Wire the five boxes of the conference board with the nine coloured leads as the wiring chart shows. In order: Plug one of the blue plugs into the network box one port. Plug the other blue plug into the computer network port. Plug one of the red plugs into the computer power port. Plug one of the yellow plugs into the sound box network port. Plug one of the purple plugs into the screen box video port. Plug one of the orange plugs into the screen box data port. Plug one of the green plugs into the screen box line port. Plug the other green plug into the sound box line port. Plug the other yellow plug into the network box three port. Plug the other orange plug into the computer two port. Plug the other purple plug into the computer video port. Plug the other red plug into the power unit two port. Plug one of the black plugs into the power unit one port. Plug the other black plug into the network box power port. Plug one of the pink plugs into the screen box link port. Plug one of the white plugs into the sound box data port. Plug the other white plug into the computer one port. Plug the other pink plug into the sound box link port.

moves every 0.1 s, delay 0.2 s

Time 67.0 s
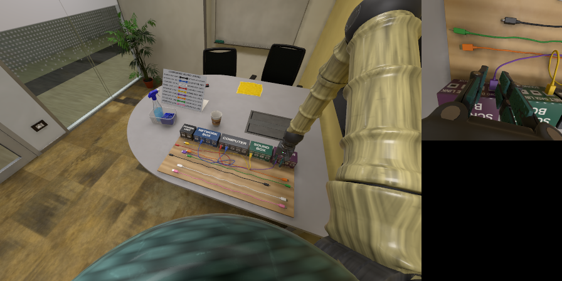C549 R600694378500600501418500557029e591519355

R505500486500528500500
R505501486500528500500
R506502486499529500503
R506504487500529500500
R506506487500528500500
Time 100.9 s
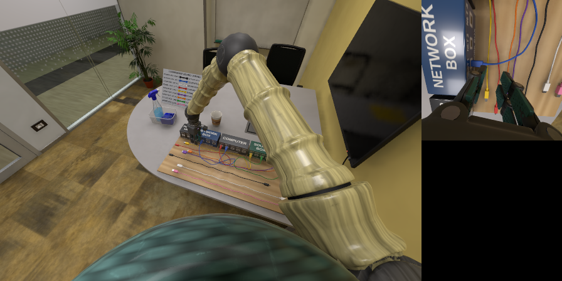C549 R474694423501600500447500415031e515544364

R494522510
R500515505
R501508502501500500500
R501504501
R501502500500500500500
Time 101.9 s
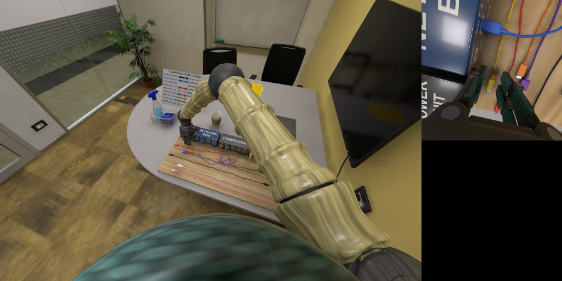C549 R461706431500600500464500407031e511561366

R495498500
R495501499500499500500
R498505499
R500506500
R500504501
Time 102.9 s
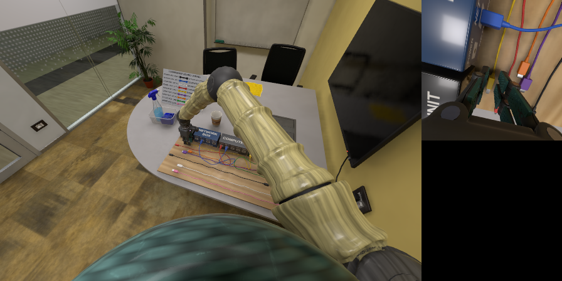C549 R459708431500600500465500407022e510564366

R500504500
R500505500
R500505500
R500505500
R500504500
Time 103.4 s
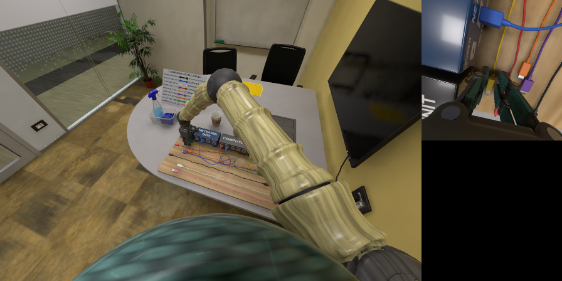C549 R459710431500600500465500407022e509565366

R500504499
R500504500
R500505500
R500504500
R500500500
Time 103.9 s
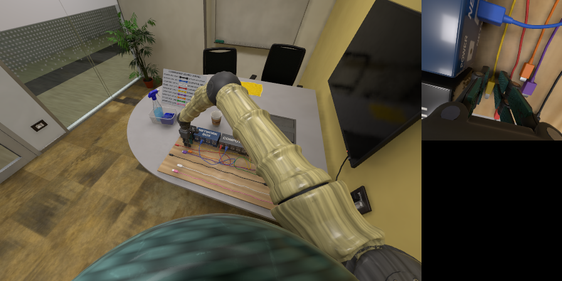C549 R459712431500600500465500407022e509568366

hold
hold
hold
hold
hold
R500500499500500500478
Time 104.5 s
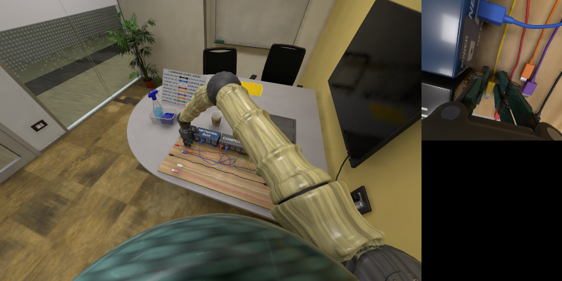C549 R459712431500600500464500407022e509568366

hold
hold
hold
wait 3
Re511504504
R501500500e522509508
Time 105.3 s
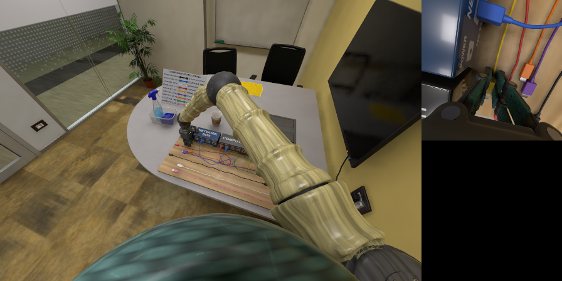C549 R459712431500600500464500407012e509568366

Re524509507
Re524511507
Re524512507
R500500501
hold
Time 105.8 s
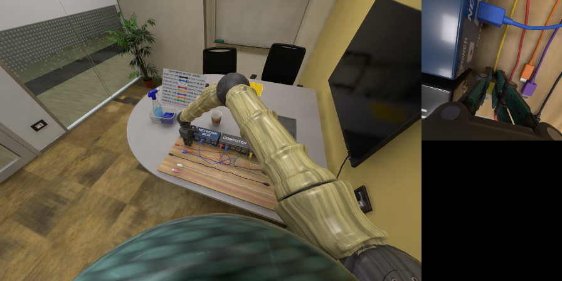C549 R459712431500600500465500406012e518571369

R501500500
R500501500500501500500
R501500500
Re536528506
Re565558508
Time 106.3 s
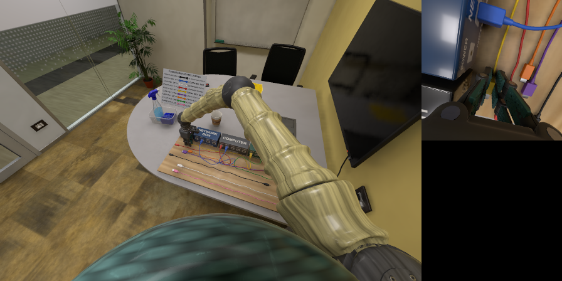C549 R459712431500600500464500407012e522573370

Re552551503
Re531537499
R500501500e518528498
R496498499505500498500e508510499
R495493501512500496500e497485502
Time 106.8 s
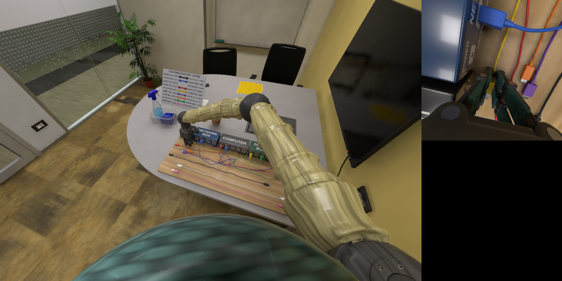C549 R459712431500600500464500407012e541592371

R492490502518500494500e486472503
R491488501521500492500e479470502
R491490500522500491500e472473500
R493494500523500491500e468480498
R495498499523500490500e464486495
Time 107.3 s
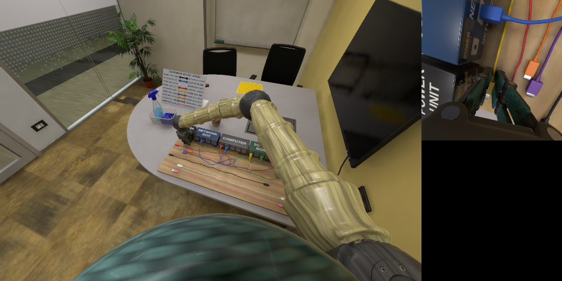C549 R456709432508597524465525410012e539586372

R496500498523500491500e463495494
R496500499524500491500e463502492
R497502498524500491500e462508490
R498502497522500491500
R498502497520500492500
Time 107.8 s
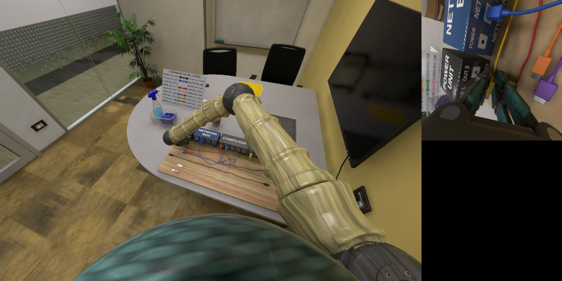C549 R454708432523575562473566430012e522580369

R498502498516500494500e477517491
R499502498511501496500
R500501499506501498500
R500500499504500498500
hold
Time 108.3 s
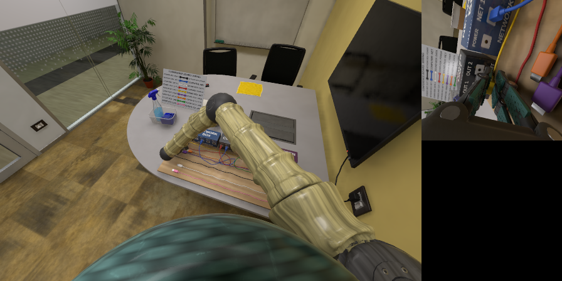C549 R454709431531549582482587455012e508587364

hold
hold
hold
hold
R500500500
hold
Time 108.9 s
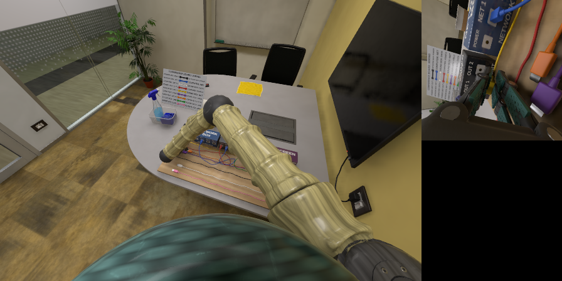C549 R454709431532545583484589458012e506588364

hold
R500501500
R500503499
R500504499
R500504500
R500504500
R500504500
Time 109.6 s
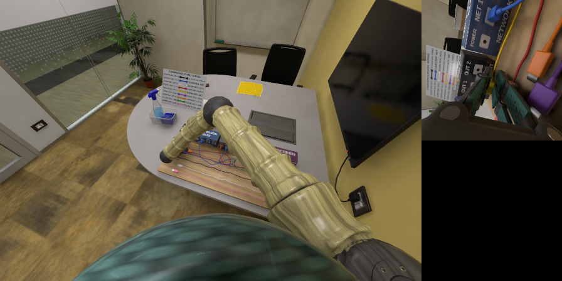C549 R454710431532545583484589458012e505589363

R500503500
R500500500
hold
hold
hold
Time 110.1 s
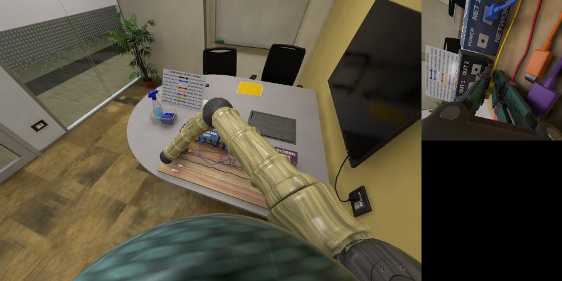C549 R454711431532545583484589458012e505590363

hold
hold
R500500500500500500511
hold
hold
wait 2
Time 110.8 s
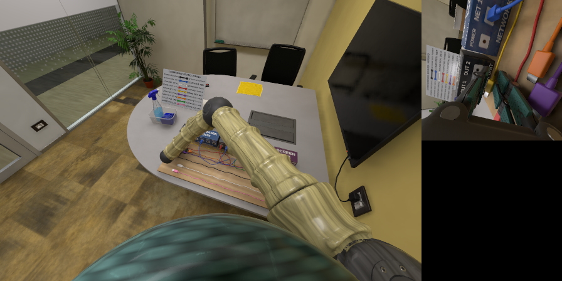C549 R454711431532545584484589458022e505590363

hold
R497495492495500502500
R494490485490500504500
R496489488484500507500
R499491495478501508500e535478513
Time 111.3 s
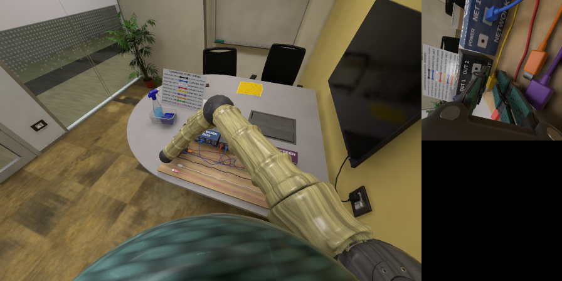C549 R453710428531550581483587453022e506588363

R501492499476501509500
R501494501475500510503
R502495503475500510500
R503496506475500509503e538502507
R504500509475500510500e536515506
